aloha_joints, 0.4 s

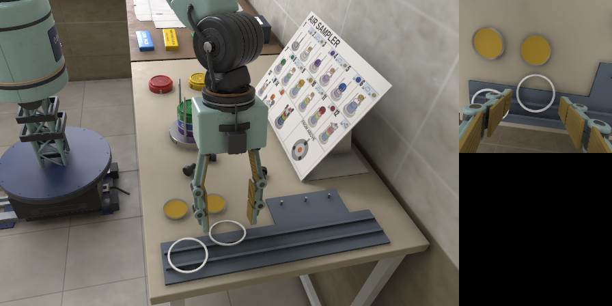R joints 57 63 64 -11 41 40, 570 -927 63, 0 -25 -97, 100 1 0, 85. Torso joints 151. Base. Camera 430 -1360 632, 22 72 -66, 97 -23 7
[1.002, 1.093, 1.126, -0.200, 0.718, 0.701, 0.48, 0.151, 0.000, 0.000, 0.000]

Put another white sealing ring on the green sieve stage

[1.003, 1.115, 1.127, -0.208, 0.693, 0.709, 0.49, 0.151, 0.000, 0.000, 0.000]
